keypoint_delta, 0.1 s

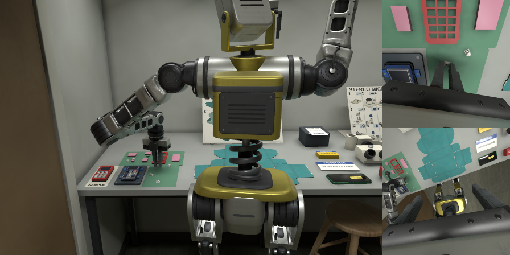R 257 34 1181, 0 100 0, 99 0 -17, 110. L -163 563 1228, 0 100 0, 96 0 -27, 12. Base. Camera 589, -1 31 95, 100 3 0

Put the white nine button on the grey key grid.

R500500500 L495479492484500495493498491
